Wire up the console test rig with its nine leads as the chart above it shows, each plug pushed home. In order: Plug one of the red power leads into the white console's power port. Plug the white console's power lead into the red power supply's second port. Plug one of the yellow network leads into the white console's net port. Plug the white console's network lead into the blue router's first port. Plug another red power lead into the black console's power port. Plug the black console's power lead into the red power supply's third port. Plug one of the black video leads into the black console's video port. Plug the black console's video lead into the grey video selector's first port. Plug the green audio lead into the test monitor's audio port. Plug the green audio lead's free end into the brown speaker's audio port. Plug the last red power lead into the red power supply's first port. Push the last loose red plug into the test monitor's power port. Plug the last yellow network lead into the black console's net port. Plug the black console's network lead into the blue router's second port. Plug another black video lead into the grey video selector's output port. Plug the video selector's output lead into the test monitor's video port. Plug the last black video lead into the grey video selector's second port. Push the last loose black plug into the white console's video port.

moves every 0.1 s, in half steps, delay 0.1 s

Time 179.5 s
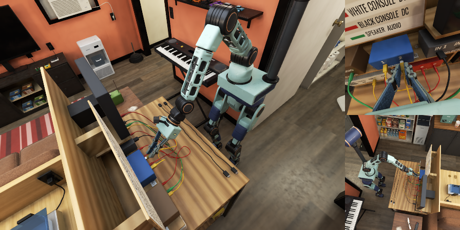C548 R457675350437564457443499582013e542562418

R480498484
R478498485
R480498484
R487498489497500503500
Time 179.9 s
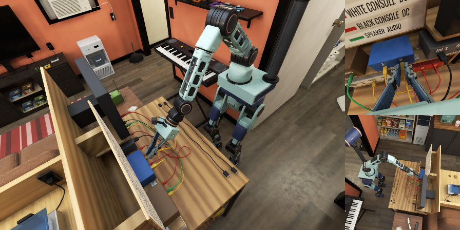C548 R455675348438565457443499582013e542564416

R492498494
R497498497
R500498500
R502498501
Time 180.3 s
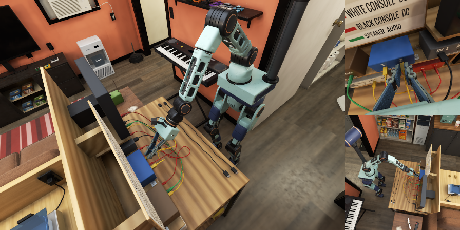C548 R455675348437565457443500582013e541563417

R502498501
hold
hold
R502498501500500500516
hold
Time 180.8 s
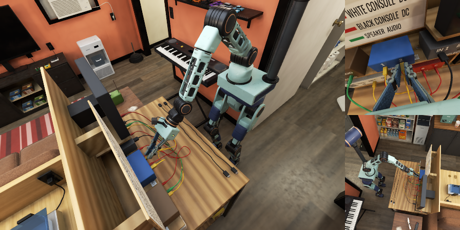C548 R455675348437564457443500582013e541563417

hold
hold
R508492506
R522474515
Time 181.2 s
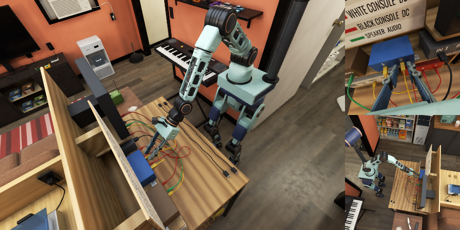C548 R456675349437564457443500582029e541563417

R539458532500504500500
R552452551500510500500
R556460569500518500500
R554474585500528500500e570460518
